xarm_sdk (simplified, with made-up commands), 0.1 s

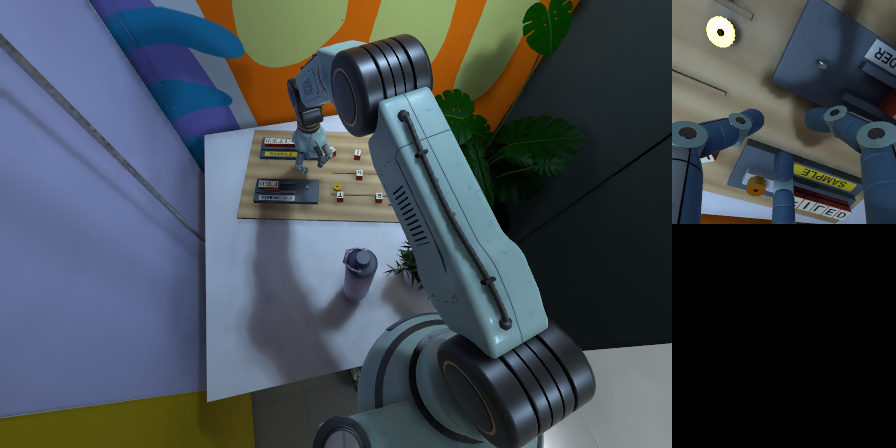R 605 152 832, 0 4 -100, 30 95 4, 39, tips 0 -27 147, 24 14 147, -24 14 147. Base. Head -12 63. Camera 31 197 1545, 44 -9 -89, -21 -98 0
arm.set_servo_cartesian([604.8, 152.3, 832.2, 177.8, -0.4, 162.7])
arm.set_gripper_position(233)
arm.move_thumb(0.0, -27.1, 146.6)
arm.move_index(24.1, 13.7, 146.8)
arm.move_middle(-24.2, 13.6, 146.9)
base.move(0.0, 0.0, 0.0)
head.move(-12.1, 63.1)

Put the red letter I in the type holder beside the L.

arm.set_servo_cartesian([621.1, 94.4, 833.2, 178.7, -0.3, 160.2])
arm.move_index(24.2, 13.3, 147.0)
arm.move_middle(-24.0, 13.6, 146.9)
base.move(-0.2, 0.0, 0.0)
